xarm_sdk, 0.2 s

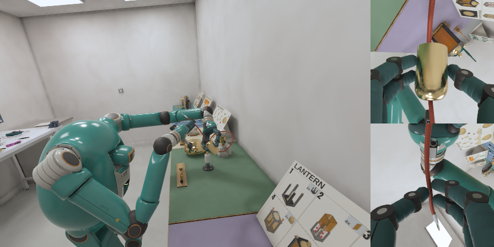R 497 43 389, 56 83 6, -56 43 -71, 2, tips 0 -12 147, 12 7 148, -12 8 148. L 587 3 274, -6 -84 -54, 63 -45 63, 37, tips 0 27 146, 12 -27 146, -12 -27 146. Base. Camera 453 -738 643, 1 95 -30, 99 -5 -10
right.set_servo_cartesian([497.0, 43.3, 389.3, -85.3, 44.7, -30.5])
right.set_gripper_position(17)
right.move_thumb(0.0, -12.4, 146.5)
right.move_index(11.5, 6.9, 147.6)
right.move_middle(-11.5, 7.5, 147.6)
left.set_servo_cartesian([587.1, 3.3, 274.3, 130.7, 33.6, 21.6])
left.set_gripper_position(251)
left.move_thumb(0.0, 27.4, 145.6)
left.move_index(11.5, -26.9, 146.3)
left.move_middle(-11.5, -26.8, 146.5)
base.move(0.0, 0.0, 0.0)

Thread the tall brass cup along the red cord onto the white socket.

right.set_servo_cartesian([492.5, 53.4, 412.6, -83.2, 48.4, -28.5])
right.set_gripper_position(0)
right.move_thumb(0.0, -3.1, 142.9)
right.move_index(11.5, 0.4, 144.7)
right.move_middle(-11.5, 1.2, 144.7)
left.set_servo_cartesian([585.7, 16.0, 279.8, 131.1, 39.0, 29.1])
left.set_gripper_position(149)
left.move_thumb(0.0, 19.6, 143.6)
left.move_index(11.5, -20.3, 144.3)
left.move_middle(-11.5, -20.7, 144.3)
